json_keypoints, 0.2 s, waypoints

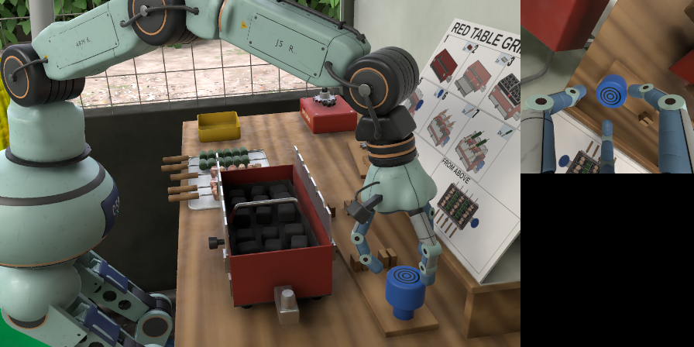R 534 -487 102, 16 -14 -98, -14 98 -17, 69, tips 0 -43 146, 37 21 146, -37 21 147. Base. Camera 279 -1024 507, 10 90 -42, 99 -13 -5
{"arm": {"points": [515.5, -469.4, 219.4, 540.5, -530.2, 109.5, 528.1, -442.9, 94.8], "thumb": [0.0, -42.9, 146.4], "index": [37.1, 21.1, 146.4], "middle": [-36.9, 21.0, 146.7]}, "base": [0.0, 0.0, 0.000]}

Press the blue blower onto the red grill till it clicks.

{"arm": {"points": [516.7, -473.6, 200.7, 538.3, -530.0, 88.2, 525.9, -444.5, 76.7], "thumb": [0.0, -40.5, 146.4], "index": [35.2, 20.2, 146.4], "middle": [-34.9, 20.1, 146.7]}}
